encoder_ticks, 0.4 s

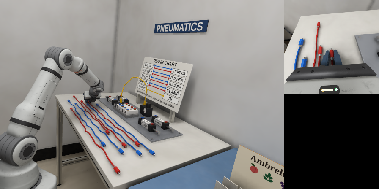R joints -4 27 97 64 43 81, 688 178 835, 39 64 -66, 86 -52 0, 14. Torso joints 253. Base. Camera -343 -658 1240, 90 37 -24, 40 -91 11
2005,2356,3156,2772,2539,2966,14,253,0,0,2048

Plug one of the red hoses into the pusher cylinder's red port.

2004,2346,3147,2751,2545,2984,0,253,0,0,2048
